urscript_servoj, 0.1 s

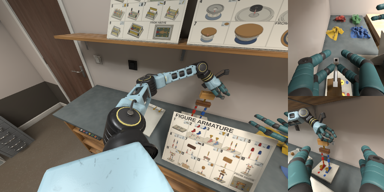R joints 68 -1 -53 42 -55 45 -167, 643 164 337, 21 98 -8, 98 -21 0, 112, tips 19 -66 131, 19 66 131, -19 66 131, -19 -66 131. L joints 69 63 -55 71 106 -57 50, 661 375 311, 65 -47 -60, -60 -80 -3, 22, tips 19 19 131, 19 -19 131, -19 -8 128, -19 9 128. Torso joints 801. Base. Head 72 38. Camera 81 85 653, 23 75 -62, 95 -30 0
servoj([1.1907, -0.0258, -0.9284, 0.7390, -0.9546, 0.7864, -2.9089]) # right
rq_move(0) # right
set_thumb([0.019, -0.066, 0.131]) # right
set_index([0.019, 0.066, 0.131]) # right
set_middle([-0.019, 0.066, 0.131]) # right
set_ring([-0.019, -0.066, 0.131]) # right
servoj([1.2054, 1.0912, -0.9640, 1.2349, 1.8430, -0.9933, 0.8689]) # left
rq_move(205) # left
set_thumb([0.019, 0.019, 0.131]) # left
set_index([0.019, -0.019, 0.131]) # left
set_middle([-0.019, -0.008, 0.128]) # left
set_ring([-0.019, 0.009, 0.128]) # left
set_torso([0.801])
set_base([0.000, 0.000, 0.0000])
set_head([1.2645, 0.6685])

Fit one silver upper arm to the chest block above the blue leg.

servoj([1.1905, -0.0252, -0.9292, 0.7414, -0.9552, 0.7851, -2.9075]) # right
servoj([1.1957, 1.1026, -0.9649, 1.2528, 1.8353, -0.9681, 0.8853]) # left
rq_move(206) # left
set_middle([-0.019, 0.003, 0.123]) # left
set_ring([-0.019, -0.002, 0.122]) # left
